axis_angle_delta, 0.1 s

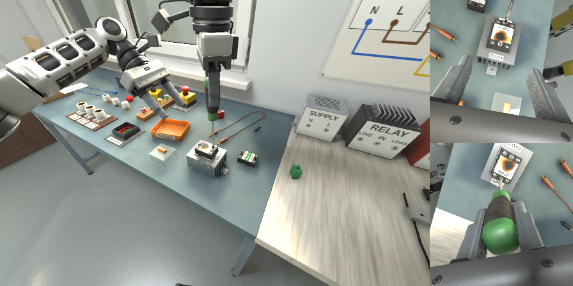R 444 50 243, 0 0 -100, 96 28 0, 29. L 488 167 184, -23 -63 -74, -94 34 0, 64. Base. Head 6 42. Camera 123 9 397, 74 8 -67, 11 -99 0

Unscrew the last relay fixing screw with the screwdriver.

right position: 0.0 0.0 -0.2; rotation: 0.07 0.15 0.99 0.2; gripper: 1.9
left position: 0.0 0.0 0.0
